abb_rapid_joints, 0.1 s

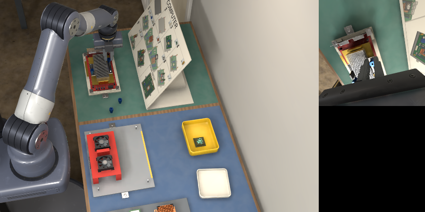R joints -53 49 71 0 59 -35, 380 427 878, 0 0 -100, 100 -3 0, 13. Torso joints 484. Base. Camera 236 -845 2269, 17 57 -80, 98 -21 6
MoveAbsJ [-53.0,49.5,71.1,0.2,59.2,-35.3], vmax, fine, tool0;
g_MoveTo 13.3;
Set_torso [484.5];
Set_base [0.0,0.0,0.0];

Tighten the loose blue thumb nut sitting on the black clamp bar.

MoveAbsJ [-52.8,49.6,70.8,0.0,59.4,-6.1], vmax, fine, tool0;
g_MoveTo 9.7;
Set_base [0.0,-0.1,0.0];
